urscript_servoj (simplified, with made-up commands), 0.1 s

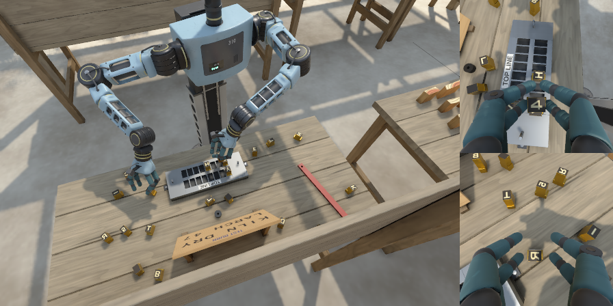R joints 101 112 -122 126 -140 64 -14, 365 -527 946, 37 -40 -84, -73 -69 0, 42, tips 19 -29 131, 19 29 131, -19 29 131, -19 -29 131. L joints 91 -2 -107 82 -74 42 -112, 395 -204 975, -7 -53 -84, -99 14 0, 4, tips 19 12 128, 19 -8 127, -19 -19 131, -19 20 131. Torso joints 761. Base. Camera 882 -415 1791, -48 27 -84, 51 86 -1
right: servoj([1.7677, 1.9557, -2.1351, 2.2007, -2.4445, 1.1101, -0.2428])
right: rq_move(160)
right: set_thumb([0.019, -0.029, 0.131])
right: set_index([0.019, 0.029, 0.131])
right: set_middle([-0.019, 0.029, 0.131])
right: set_ring([-0.019, -0.029, 0.131])
left: servoj([1.5950, -0.0283, -1.8676, 1.4281, -1.2936, 0.7393, -1.9553])
left: rq_move(245)
left: set_thumb([0.019, 0.012, 0.128])
left: set_index([0.019, -0.008, 0.127])
left: set_middle([-0.019, -0.019, 0.131])
left: set_ring([-0.019, 0.020, 0.131])
set_torso([0.761])
set_base([0.000, 0.000, 0.0000])

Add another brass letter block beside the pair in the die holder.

right: servoj([1.7675, 1.9559, -2.1352, 2.2017, -2.4451, 1.1105, -0.2423])
right: rq_move(159)
left: servoj([1.5498, -0.0568, -1.8438, 1.3660, -1.2656, 0.7727, -2.0754])
left: rq_move(246)
left: set_thumb([0.019, 0.012, 0.129])
left: set_middle([-0.019, -0.008, 0.127])
left: set_ring([-0.019, 0.009, 0.127])
set_base([0.000, 0.000, -0.0002])
